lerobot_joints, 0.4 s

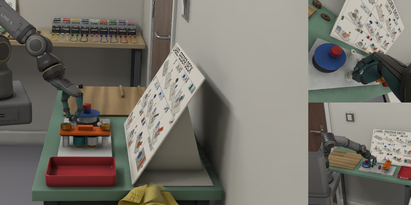R joints -39 -30 -100 126 -57 19 28, 251 -369 61, 0 0 -100, 65 -76 0, 9, tips 12 27 104, 20 47 106, 5 51 105. Torso joints 511. Base. Camera -42 -1750 541, 35 89 -29, 93 -35 5
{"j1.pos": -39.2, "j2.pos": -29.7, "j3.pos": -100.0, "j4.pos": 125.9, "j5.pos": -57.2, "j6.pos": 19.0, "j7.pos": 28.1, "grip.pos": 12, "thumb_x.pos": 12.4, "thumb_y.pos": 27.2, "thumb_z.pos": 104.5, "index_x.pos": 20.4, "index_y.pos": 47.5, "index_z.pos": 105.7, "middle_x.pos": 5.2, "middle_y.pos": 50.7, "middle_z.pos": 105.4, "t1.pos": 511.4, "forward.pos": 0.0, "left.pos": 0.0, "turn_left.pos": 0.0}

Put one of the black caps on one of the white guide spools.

{"j1.pos": -41.6, "j2.pos": -29.0, "j3.pos": -103.2, "j4.pos": 126.2, "j5.pos": -58.5, "j6.pos": 17.3, "j7.pos": 29.6, "grip.pos": 0, "thumb_x.pos": 12.8, "thumb_y.pos": 32.7, "thumb_z.pos": 103.0, "index_x.pos": 19.7, "index_y.pos": 44.8, "index_z.pos": 104.5, "middle_x.pos": 5.2, "middle_y.pos": 47.9, "middle_z.pos": 104.2, "t1.pos": 511.3, "forward.pos": -0.1, "left.pos": 0.0, "turn_left.pos": 0.0}
